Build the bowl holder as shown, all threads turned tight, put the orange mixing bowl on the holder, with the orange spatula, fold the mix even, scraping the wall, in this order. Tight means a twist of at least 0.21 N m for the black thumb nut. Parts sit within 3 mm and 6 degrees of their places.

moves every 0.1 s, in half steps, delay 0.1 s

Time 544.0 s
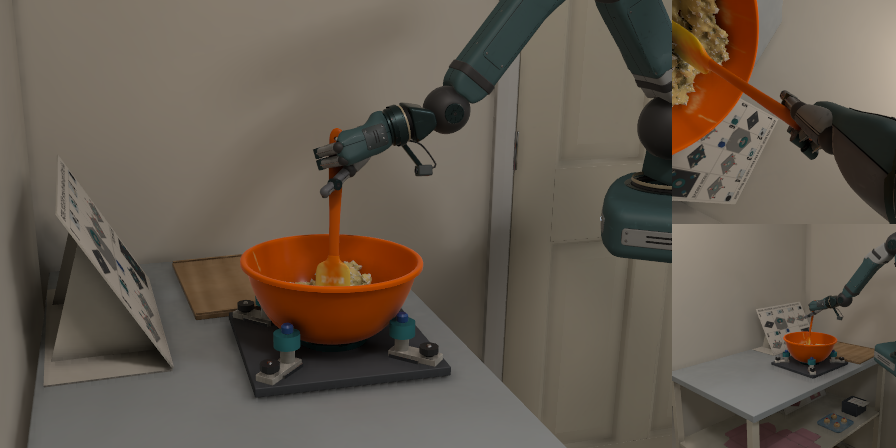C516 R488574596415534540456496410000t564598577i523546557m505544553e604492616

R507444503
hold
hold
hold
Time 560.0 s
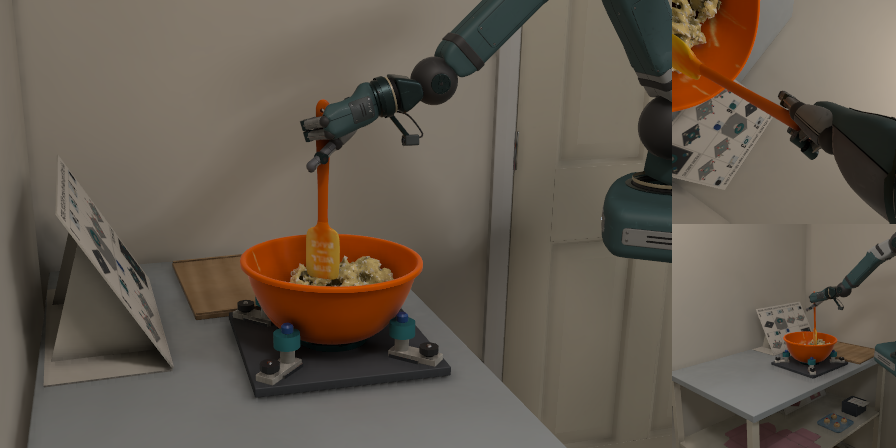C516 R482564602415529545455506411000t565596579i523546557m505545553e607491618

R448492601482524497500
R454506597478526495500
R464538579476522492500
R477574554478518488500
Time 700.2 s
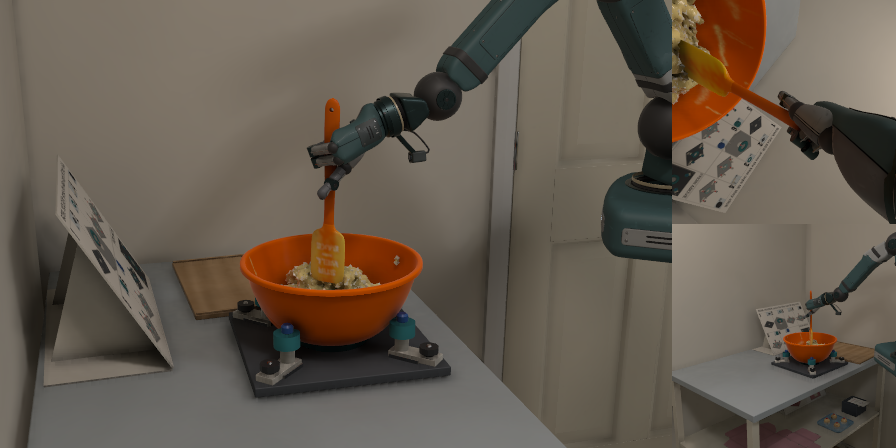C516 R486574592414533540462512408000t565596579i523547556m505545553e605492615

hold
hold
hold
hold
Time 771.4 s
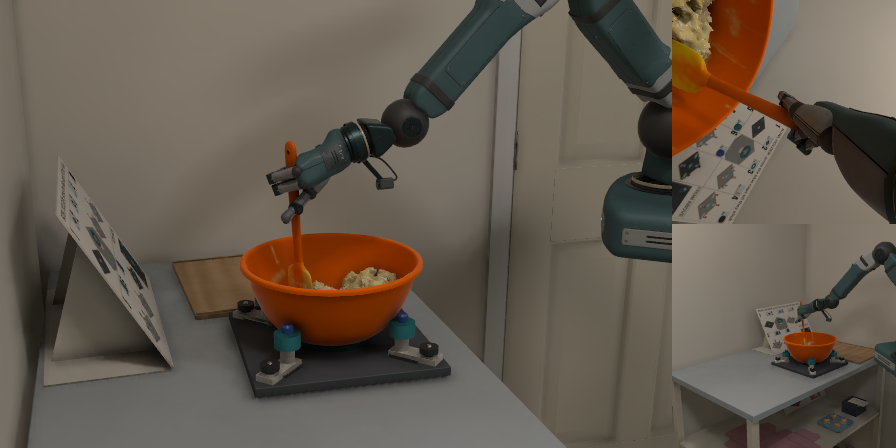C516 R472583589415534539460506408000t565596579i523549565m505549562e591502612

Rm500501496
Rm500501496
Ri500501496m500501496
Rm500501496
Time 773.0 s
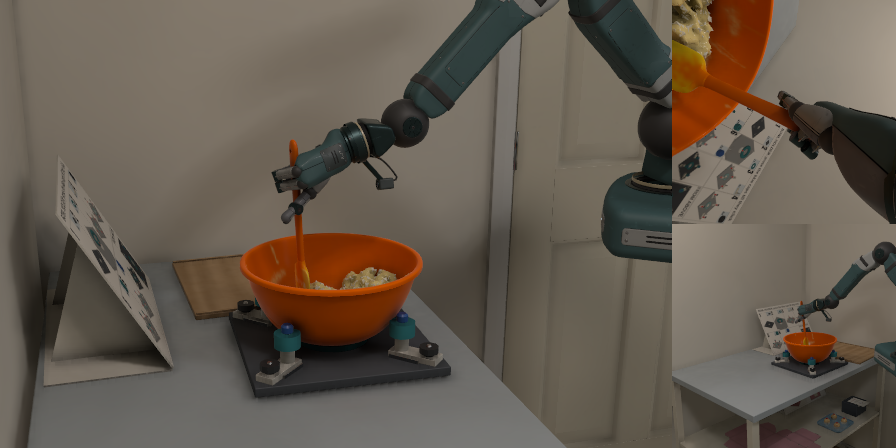C516 R472583589414534539460506408000t565596579i523547558m505545554e591502611

hold
hold
hold
hold
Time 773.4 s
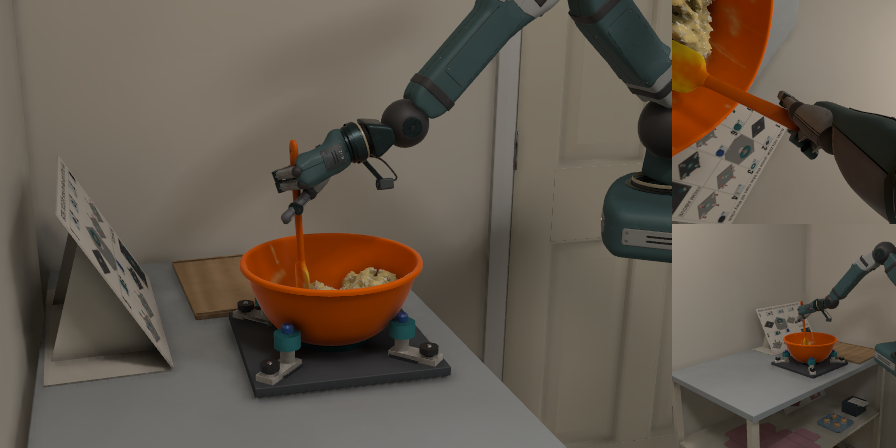C516 R472583589414534539460506408000t565596579i523546558m505545554e591502611

hold
hold
hold
hold
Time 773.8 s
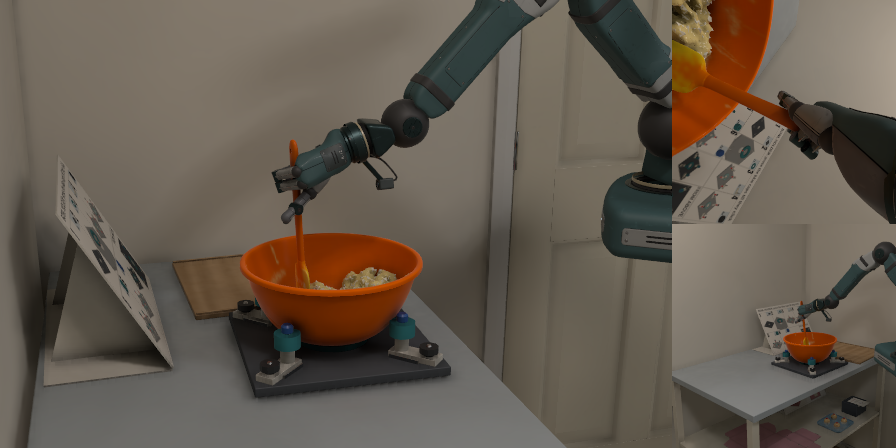C516 R472583589414534539460506408000t565596579i523546558m505545554e591502611

hold
hold
hold
hold
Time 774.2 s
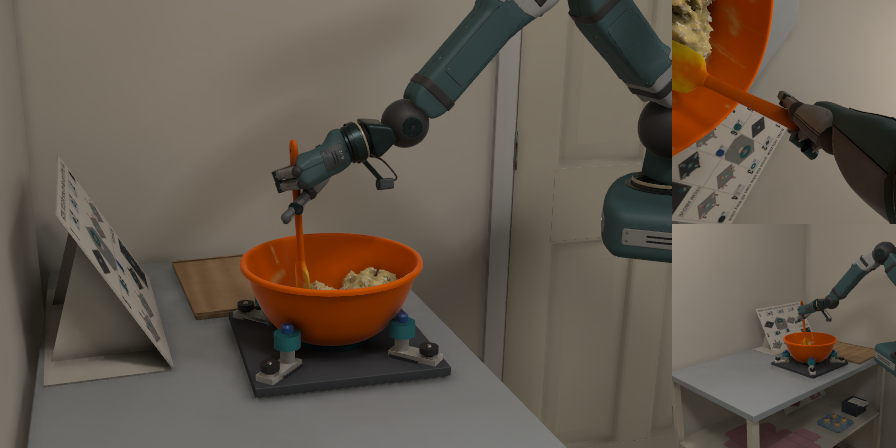C516 R472583589414534539460506408000t565596579i523546558m505545554e591502611

hold
hold
hold
hold
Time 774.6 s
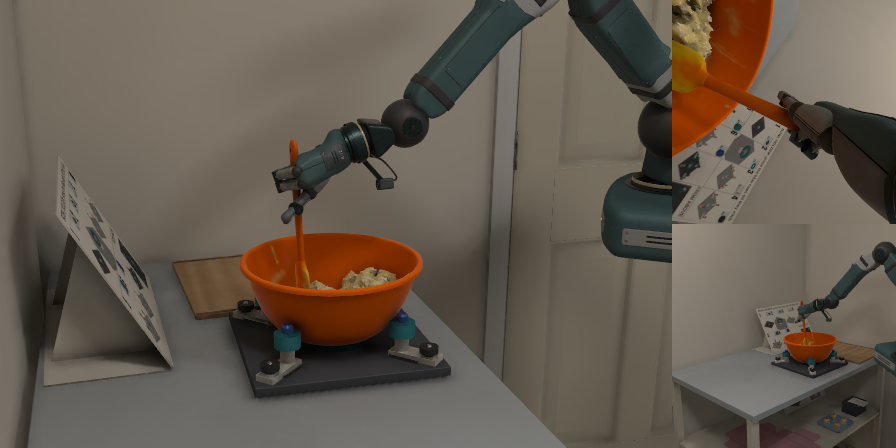C516 R472583589414534539460506408000t565596579i523546558m505545554e591502611

hold
hold
hold
hold
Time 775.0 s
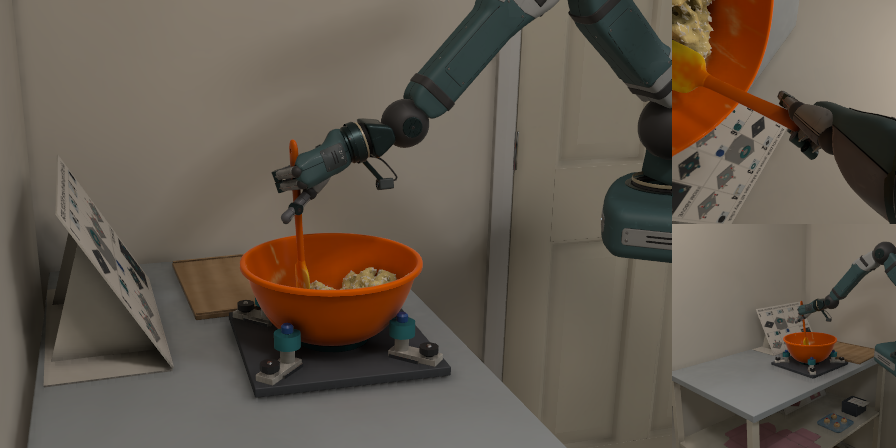C516 R472583589414534539460506408000t565596579i523546558m505545554e591502611

hold
hold
hold
hold
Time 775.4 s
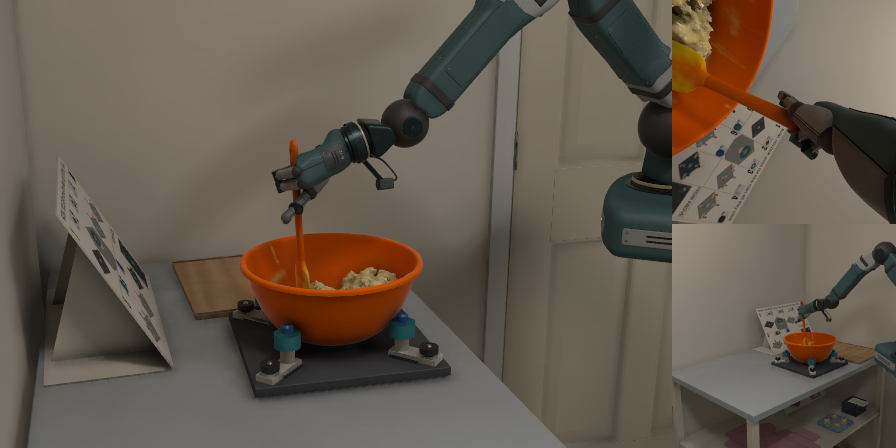C516 R472583589414534539460506408000t565596579i523546558m505545554e591502611

hold
hold
hold
hold
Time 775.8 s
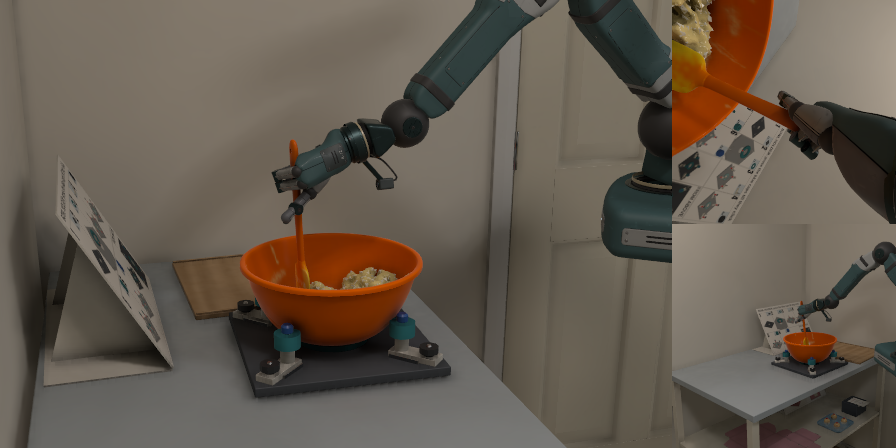C516 R472583589414534539460506408000t565596579i523546558m505545554e591502611

hold
R508464509497502502500
R519430519495504503500
R537418533493506504500
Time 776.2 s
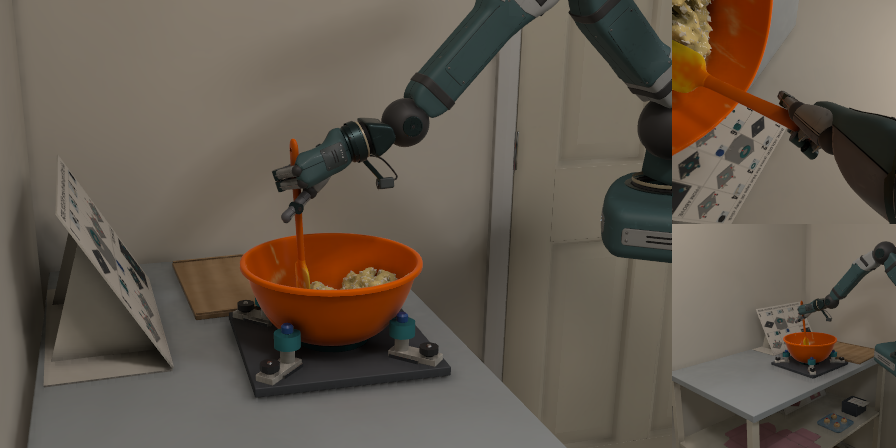C516 R472581589414533539460505409000t565596579i523546558m505545554e593500612

R550428546492508505500
R560452559490510504500
R567474569492512503500
R569490577495512503500
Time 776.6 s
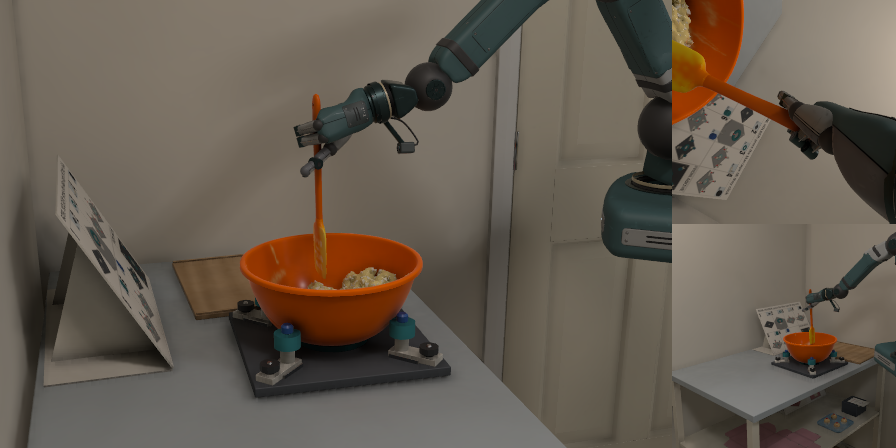C516 R482567598415533542455499411000t565596579i523546557m505545553e606491617

R570496581495514503500
R569500584495516503500
R565504582492516503500
R555526572487516506500
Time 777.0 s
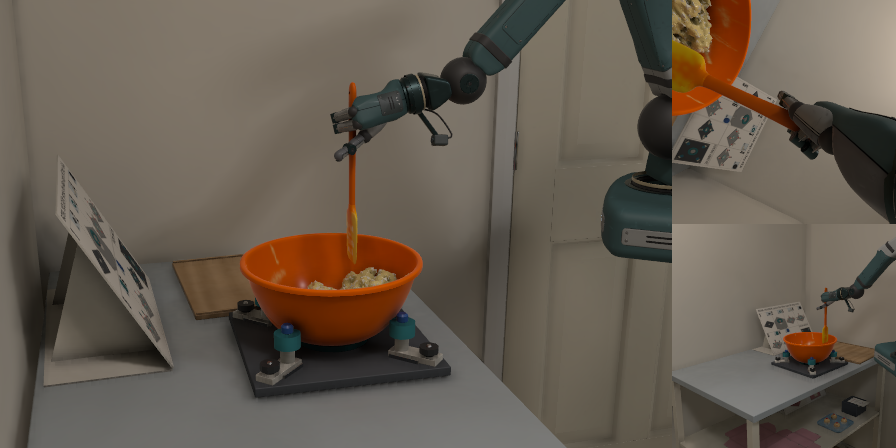C516 R499565615419533549446493416000t566596579i523546557m505545553e621485623

R538550557482516509500
R515570528484510508500
R496578500492502505500
R474568467501494502500
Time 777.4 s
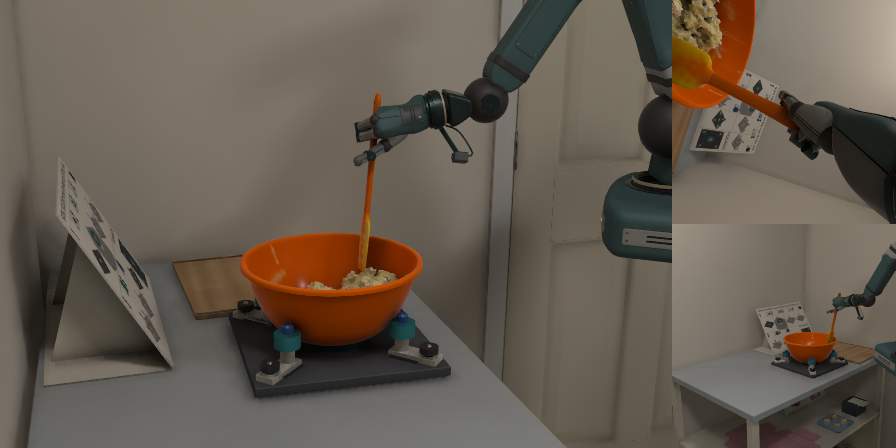C516 R505574624422535552440481422000t565597578i523546557m505545553e616487623

R459550438509486499500
R449530419514482496500
R447516411516482495500
R447504411511482495500
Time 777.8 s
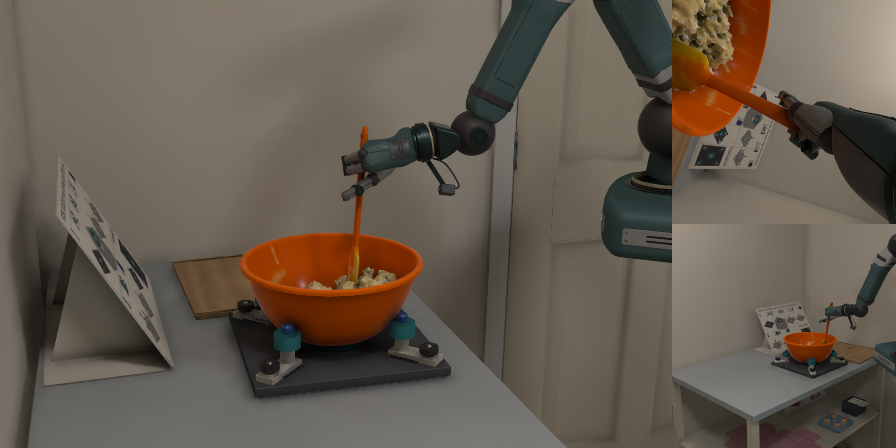C516 R498584613418533547446484417000t565596578i523546557m505545553e602493620

R450492413508484497500i500502498
R463466429504488500500
R476440451500492500500
R489418474498496501500
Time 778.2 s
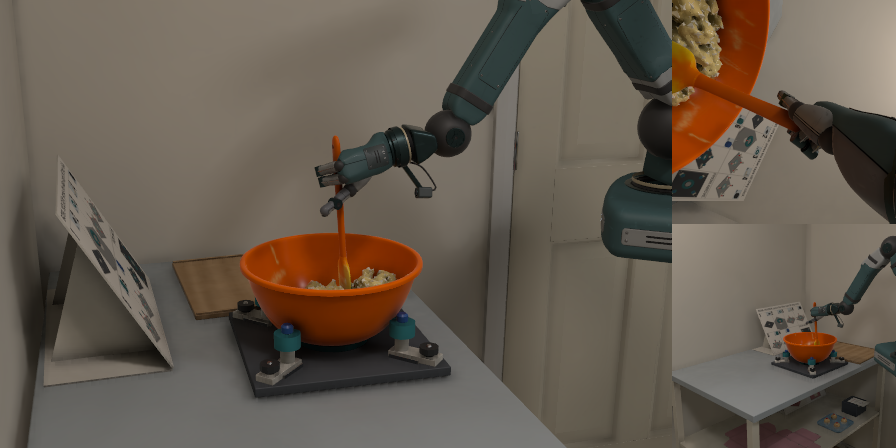C516 R488583596414532540455492411000t566595579i523546556m505545554e599496615

R497418488
R500448496
hold
R500498500
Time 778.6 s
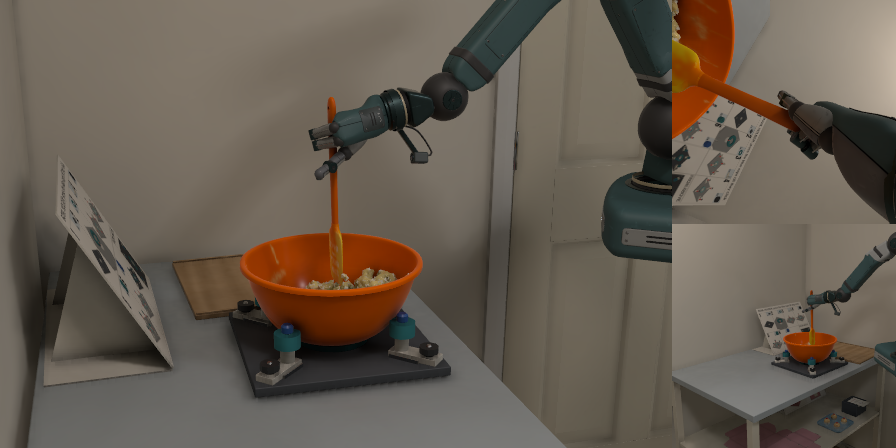C516 R486568593413532538457491410000t566596578i523546556m505545554e607491616

hold
hold
R500500500
hold
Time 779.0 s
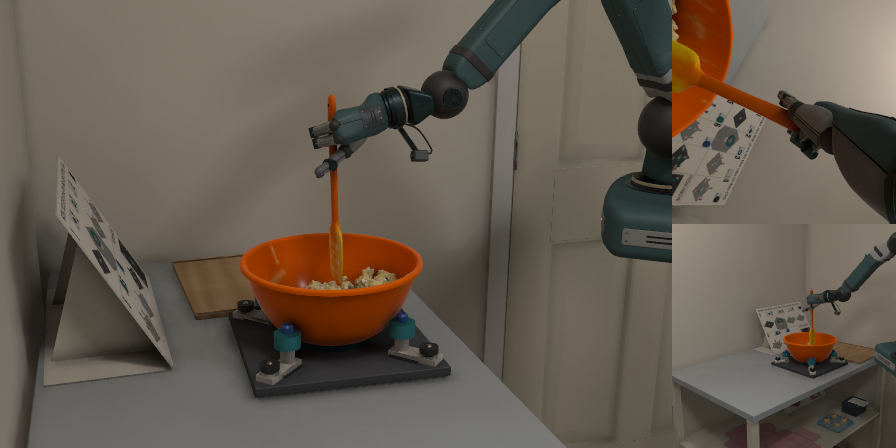C516 R486568593413532538457491410000t566596578i523546556m505545554e607491616

hold
hold
hold
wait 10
R535494511
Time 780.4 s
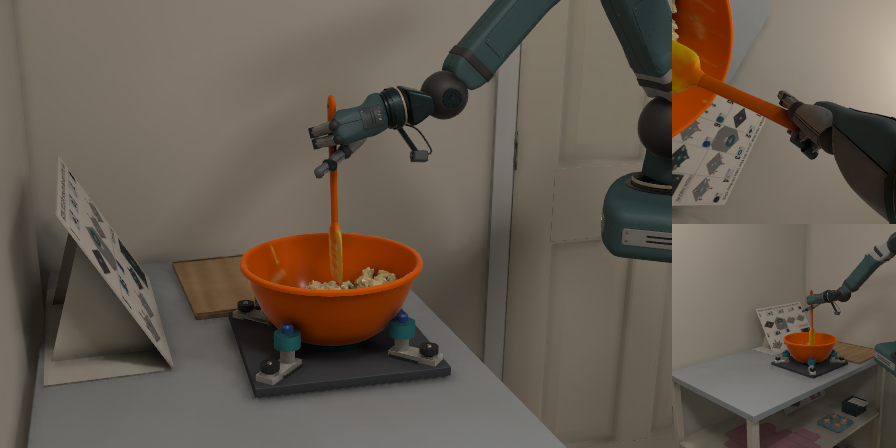C516 R486568593413532538457491410000t566596578i523546556m505545554e607491616

R573488523503500501500
R594486529
R593488532504500502500
R590494531
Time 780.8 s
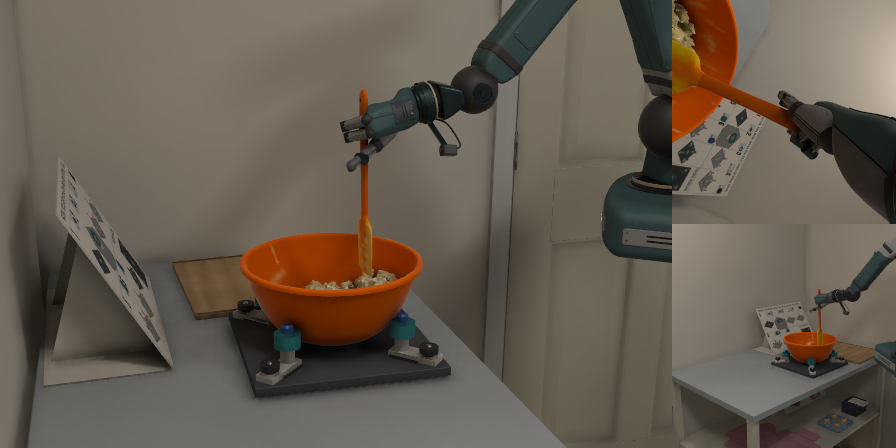C516 R501566597413531538457492410000t566596578i523546556m505545554e617487618

R586500531504502502500
R564530524500502507500
R533564515495502515500
R493582500496500512500
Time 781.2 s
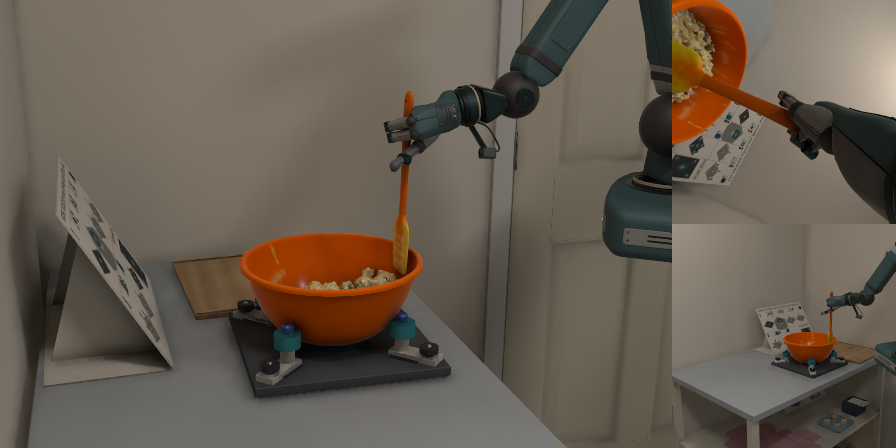C516 R516569602412527539457491410000t565596578i523546556m505545553e628484621

R463578490499500506500
R438558480
R419540473502498496500
R403524466505498490500
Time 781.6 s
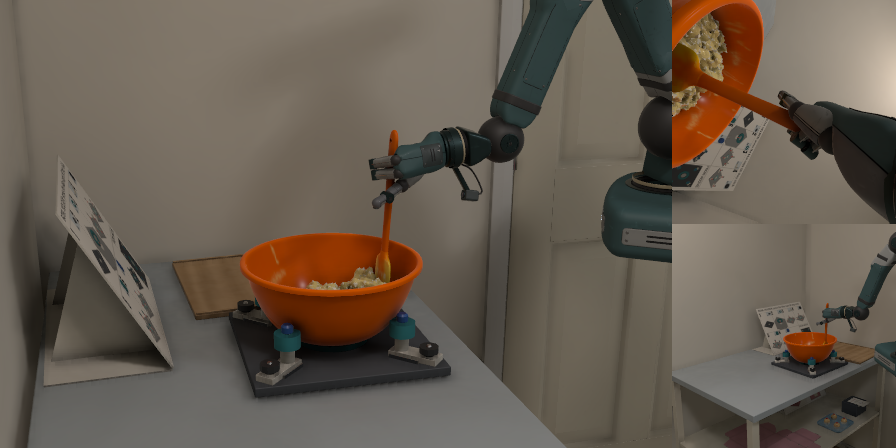C516 R507582599411524538458487410000t566596578i523546556m505545553e607491616

R399506467507498489500
R419472473503498493500
R445440480
R472416489
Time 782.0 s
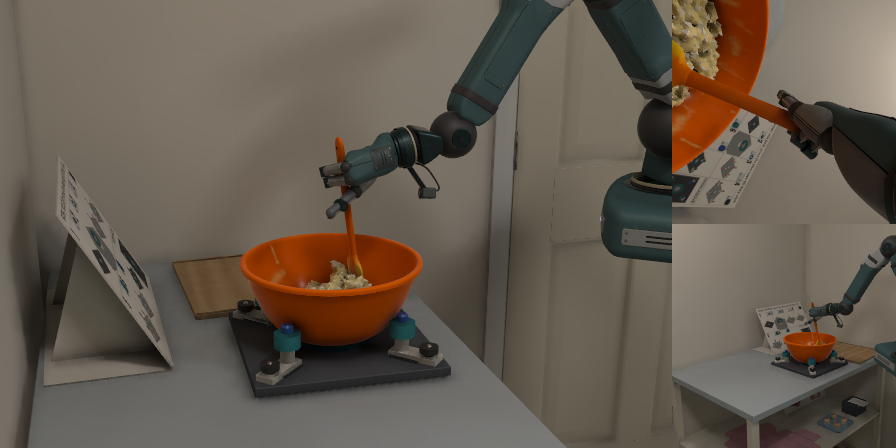C516 R489581593412529538458494409000t567595578i523545556m505545554e599495614

R488412496
R497442499
R500478500
hold
